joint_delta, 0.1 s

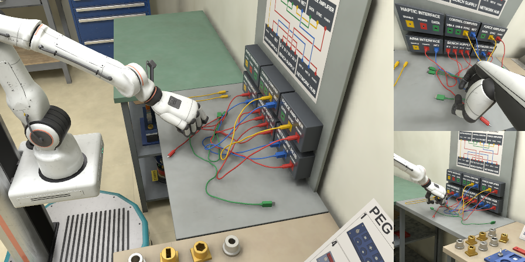R joints 11 -18 138 18 23 -3, 528 -11 52, 16 34 -93, 90 -43 0, 8, tips 24 46 154, 25 88 157, 9 62 106, -14 57 94, -30 56 85. Torso joints 320. Base. Camera 428 -953 775, 11 78 -62, 99 -16 -3

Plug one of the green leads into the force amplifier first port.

R478512504570489433500t500500501i500500500m500500500r500500500l500500501 B500500500
